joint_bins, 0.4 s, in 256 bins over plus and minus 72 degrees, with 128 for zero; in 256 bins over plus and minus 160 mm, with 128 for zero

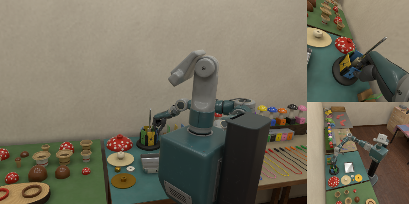R joints 114 81 -120 102 99 -38 -8, 550 -344 101, 14 8 -99, 90 41 16, 0, tips 15 39 125, 16 56 126, 6 44 74, -10 40 66, -22 39 60. Torso joints 594. Base. Camera -314 581 653, 67 -68 -29, -70 -71 5

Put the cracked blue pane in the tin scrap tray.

130 128 130 128 129 123 129 0 129 129 127 129 125 127 128 128 126 128 128 126 128 128 126 128 128 128 128
